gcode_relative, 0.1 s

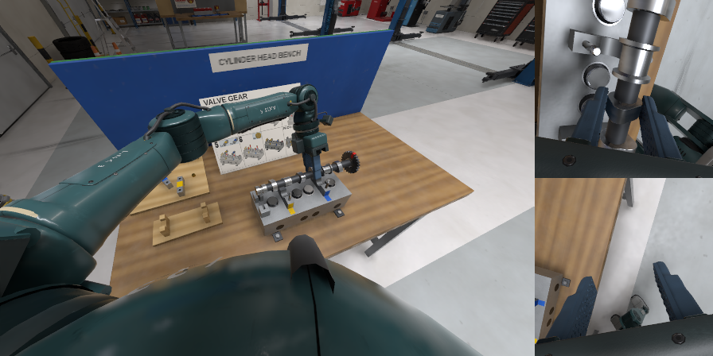R 377 -417 389, 28 -15 -95, -51 -86 -1, 58. L 492 -57 175, -34 -30 -89, -76 -47 45, 32. Base. Head 10 49. Camera 108 14 567, 65 12 -75, 18 -98 0

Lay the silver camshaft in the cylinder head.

T2 G91 G1 X-0.2 Y0.2 Z-1.2 A-0.3 B0.0 C0.0 S0.0
